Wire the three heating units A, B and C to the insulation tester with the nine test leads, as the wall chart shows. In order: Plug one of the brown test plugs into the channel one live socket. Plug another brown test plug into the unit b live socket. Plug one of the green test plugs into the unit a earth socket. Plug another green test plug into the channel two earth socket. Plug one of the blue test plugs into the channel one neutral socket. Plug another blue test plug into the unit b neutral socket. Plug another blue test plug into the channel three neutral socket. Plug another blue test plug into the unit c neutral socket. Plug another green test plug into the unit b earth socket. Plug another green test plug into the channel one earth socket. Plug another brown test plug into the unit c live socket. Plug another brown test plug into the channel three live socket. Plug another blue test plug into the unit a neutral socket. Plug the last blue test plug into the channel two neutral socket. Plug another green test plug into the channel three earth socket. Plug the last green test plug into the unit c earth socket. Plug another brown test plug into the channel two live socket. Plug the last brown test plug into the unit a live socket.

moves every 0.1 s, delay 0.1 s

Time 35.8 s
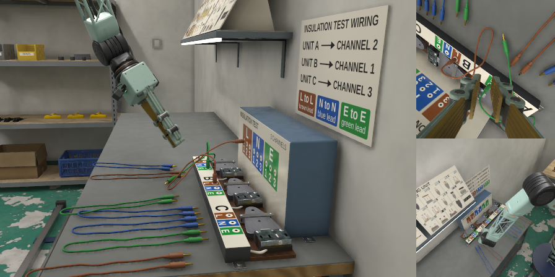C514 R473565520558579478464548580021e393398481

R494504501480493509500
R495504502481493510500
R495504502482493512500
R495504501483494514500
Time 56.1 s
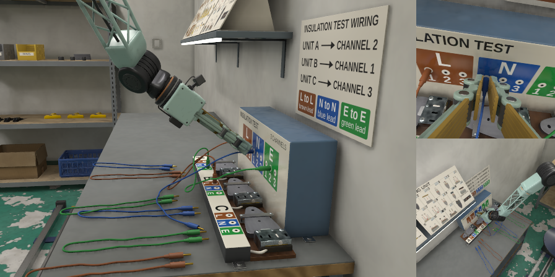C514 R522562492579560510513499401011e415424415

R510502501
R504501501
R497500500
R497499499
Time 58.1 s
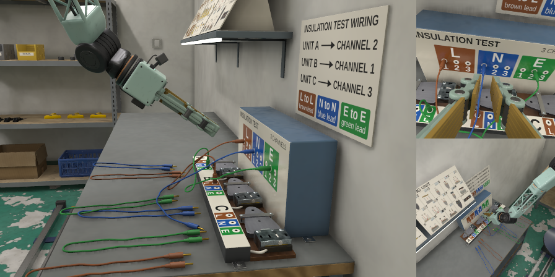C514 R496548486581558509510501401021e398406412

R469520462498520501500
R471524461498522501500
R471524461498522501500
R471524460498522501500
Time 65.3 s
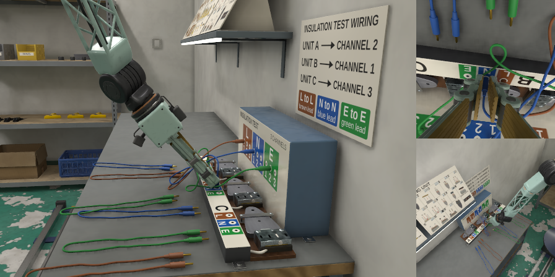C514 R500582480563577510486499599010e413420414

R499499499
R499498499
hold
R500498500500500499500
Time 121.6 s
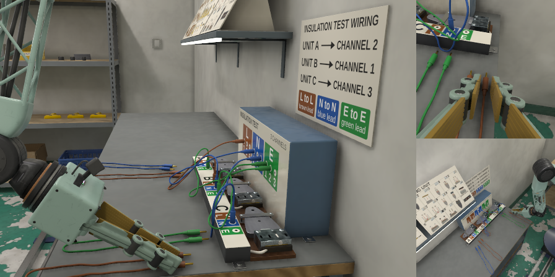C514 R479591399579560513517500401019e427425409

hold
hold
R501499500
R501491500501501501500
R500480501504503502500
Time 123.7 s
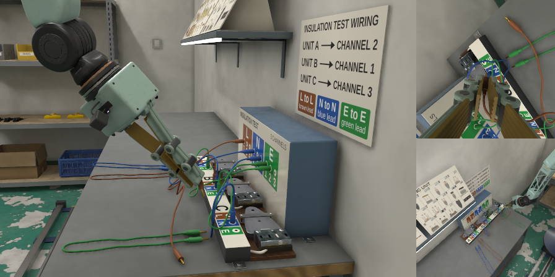C514 R490559425565576508440544566010e410385383

R518500526527533507500
R520509523524529506500
R517523516515518503500
R513532507506506500500
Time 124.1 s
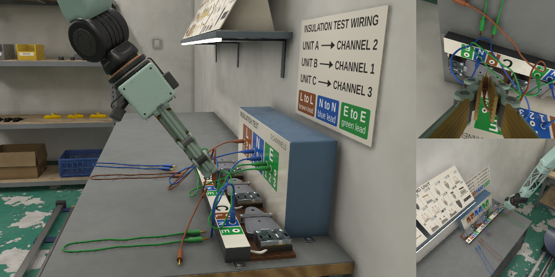C514 R498559436560580507481506598010e413388385

R509535502
R507531500
R509520499
R512510498
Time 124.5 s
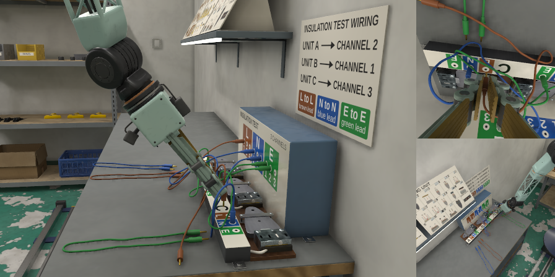C514 R503573438560580507487500599010e421399392

R509503498
hold
hold
hold
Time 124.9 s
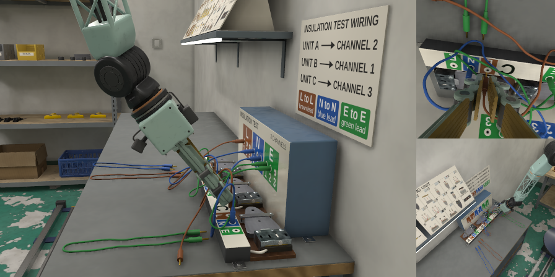C514 R506576438560580508486500599010e424402392

hold
hold
R498502500501500497500
R497503500502500495500
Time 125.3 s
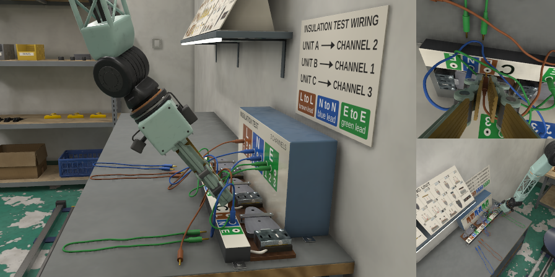C514 R506576438560579508486500599010e424402392

R498505501
R499507500
R500509500
R500510500
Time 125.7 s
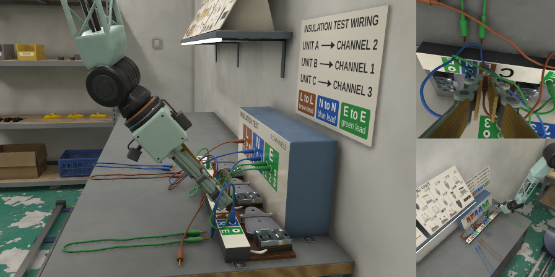C514 R505578438564577509486499599010e423404394

R500513500
R502516500
R501516500
R501515500
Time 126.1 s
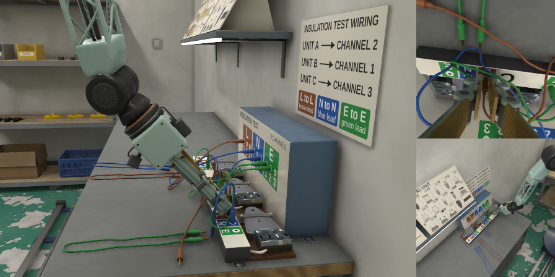C514 R506581438565575509487499599011e425407397

hold
R501513499
R500505499499499503500
R499498499
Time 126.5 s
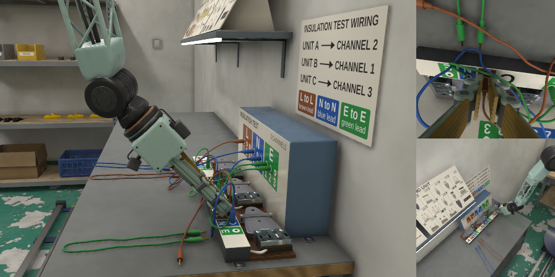C514 R506582438566575509487499599010e425408397

R498497499
hold
hold
R499497500500500500510
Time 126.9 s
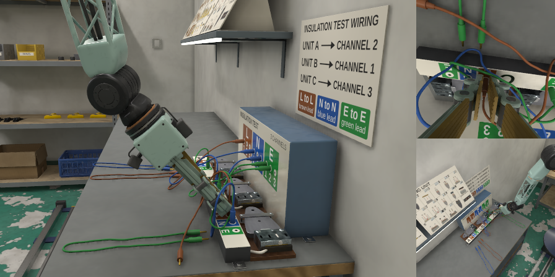C514 R505582438564576510485499599010e425407396

hold
hold
R499498500
hold
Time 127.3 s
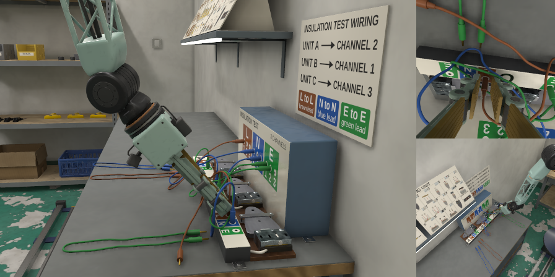C514 R505581438564577510486499599021e425406396

hold
R496496499
R490490498
R482480498
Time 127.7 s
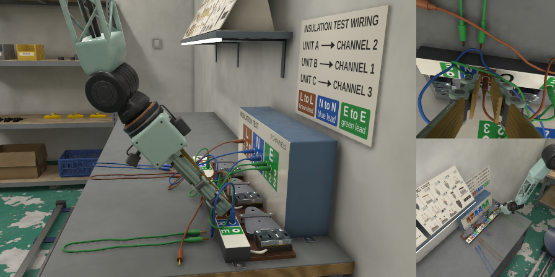C514 R504580438564577510486499599021e424406396

R476471497
R473465496497500499500
R473464494492498498500
R478474494485496498500
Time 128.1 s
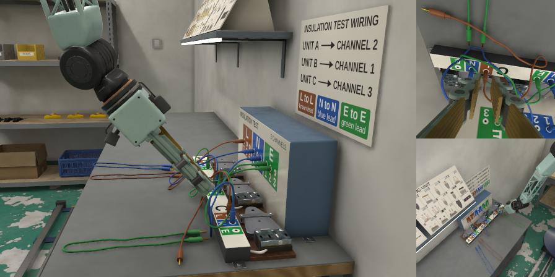C514 R493567436565576509484502599021e415395392

R486489494480495498500
R492501496477494499500
R494504495476494500500
R493503494476494501500
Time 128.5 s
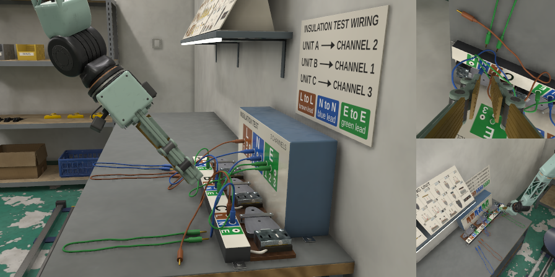C514 R488562433566575493476530592021e406392394

R494504494475494503500
R494504495475494504500
R494503495476494506500
R494502495476494508500
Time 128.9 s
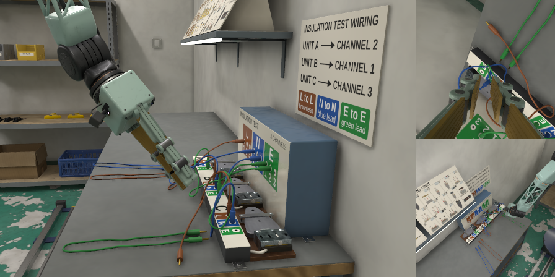C514 R485563431564572473464559573021e403398402

R495502495476494511500
R494502496477494512500
R495502496478494514500
R495502495478495516500
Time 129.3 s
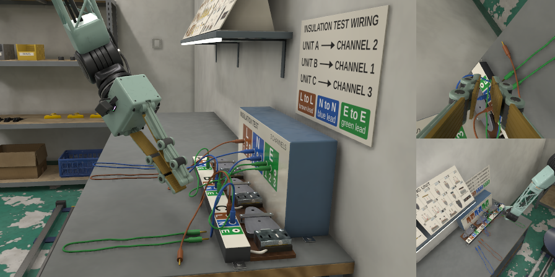C514 R482564429555569454447572545021e404406409

R496502495479495517500
R496502495481495519500
R497502495482495521500
R498503495484496522500
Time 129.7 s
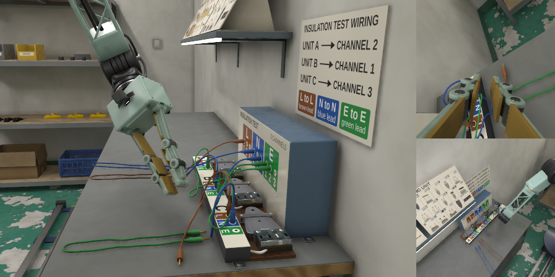C514 R480565427541567438425563518021e409416414

R498503495485496523500
R499505494487496524500
R502513494489497525500
R506521493491497525500
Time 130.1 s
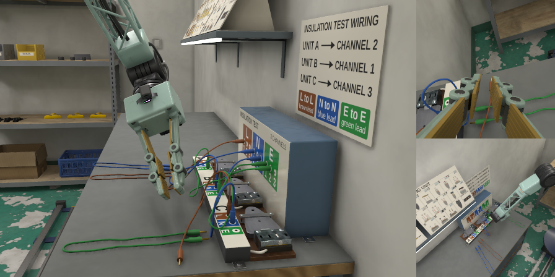C514 R479566425522564426406534502021e417426416

R510532493493497522500
R512538493495498518500
R512534495497499512500
R509523496499499506500
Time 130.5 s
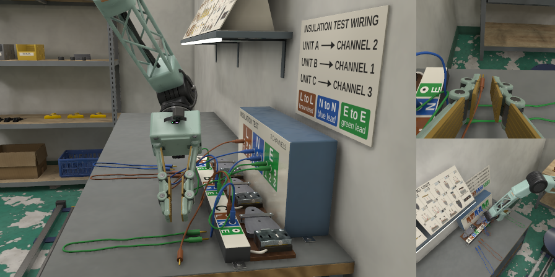C514 R483580422504560420400503497021e429446418

R504510498
hold
hold
hold
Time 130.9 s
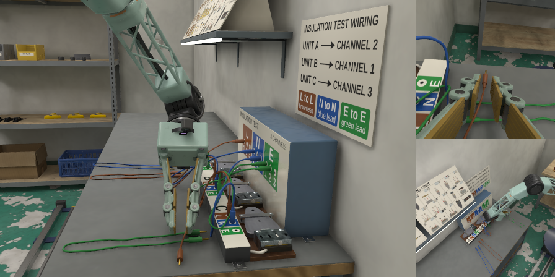C514 R484584422502560420400500497021e433453419

R500502492
R501504483
R501509480
R501514483
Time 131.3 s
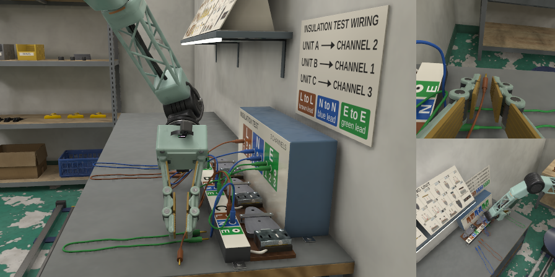C514 R485586417503560420400500496021e433451418

R501516489
R500513495
R500507500
hold
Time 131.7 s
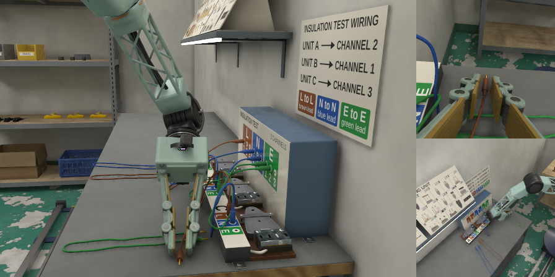C514 R485592413503560420400500497021e435453417

hold
R500501500501500500490
R500501500501500500490
R500501500501500500490
R500500500500500500493
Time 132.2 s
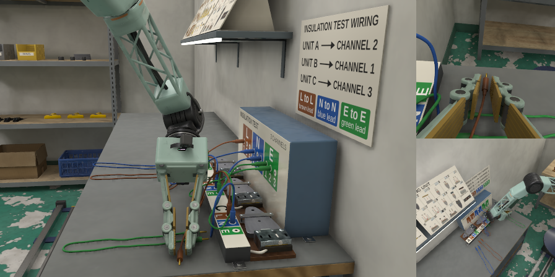C514 R485592413503560420400500496014e435453417

R500500501500500500494
R500500501500500500494
R500500500500500500495
hold
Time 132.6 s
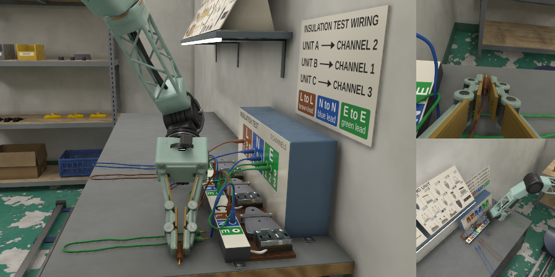C514 R485592413503560420400500497010e435453417

hold
hold
hold
R500490501
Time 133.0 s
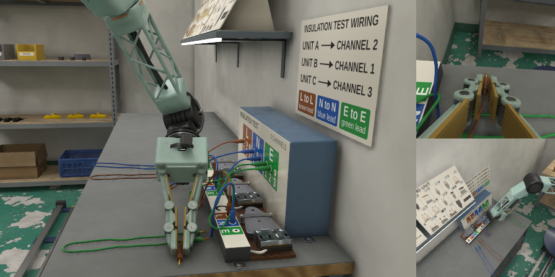C514 R485592413503560420400500497010e435453417

R500479502500498500500
R498466508500492500500
R496458513499486500500
R494452520498480499500
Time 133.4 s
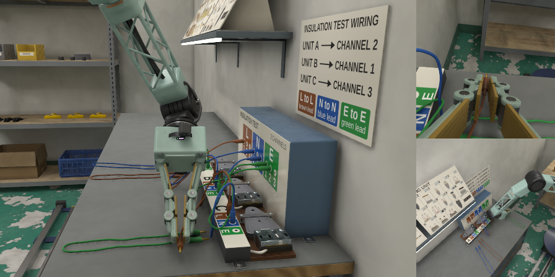C514 R485583414507561421400500491010e432445416

R495452525498476499500
R496458533498473499500
R499466540498473499500
R503477546498473499500
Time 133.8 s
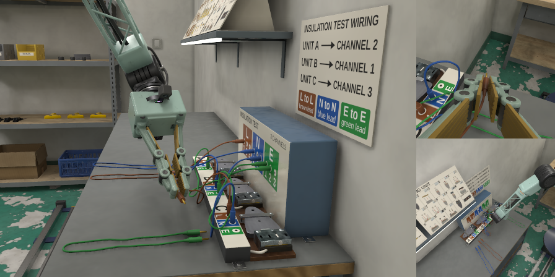C514 R483563425534560427409500458010e414426417

R506486550499474499500
R508492552499474499500
R508494552500474498500
R509495552501474498500
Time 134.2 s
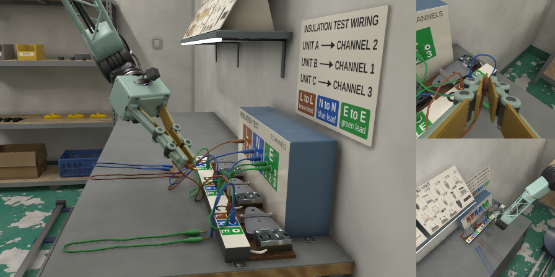C514 R485556446559558443431499427010e401421421

R509495551501473499500
R509495552501473499500
R509494552502474499500
R510495551502474499500
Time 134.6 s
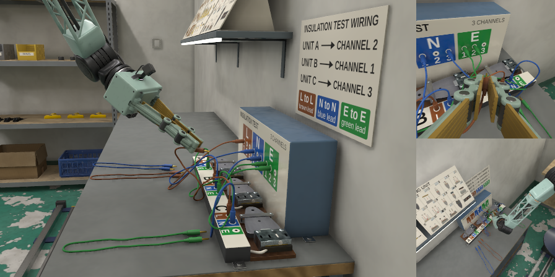C514 R488553469577556469463499407010e394418422

R511496550501473499500
R513498549501474499500
R517503544502477500500
R525512532502484500500
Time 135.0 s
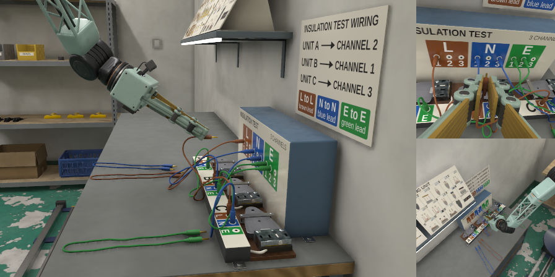C514 R493551491584555498498498400010e394416421

R531519519502490500500
R533523511502494500500
R532522505
R528516503
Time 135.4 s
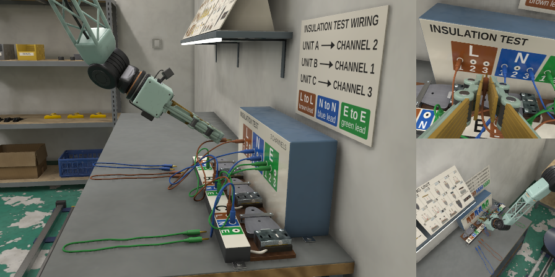C514 R504558501583555511514499401010e402422421

R522508501
R513502500
hold
hold
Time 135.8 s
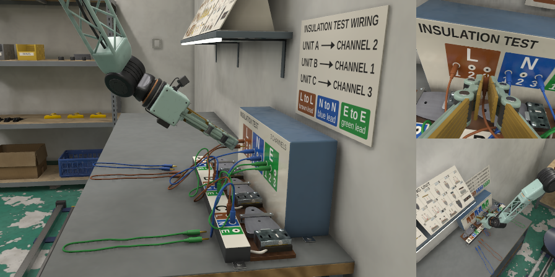C514 R514562502583555512515500401010e408428422

hold
hold
R503501500
R506501501500500501500
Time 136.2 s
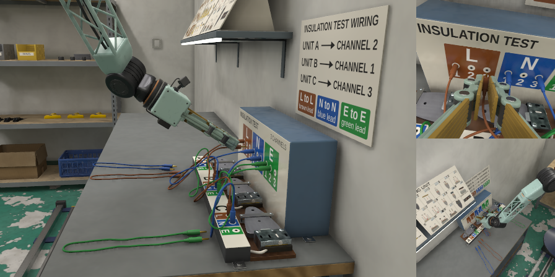C514 R514562502583555513515500401010e408428421

R509501501
R509500501
R510499502
R510500501
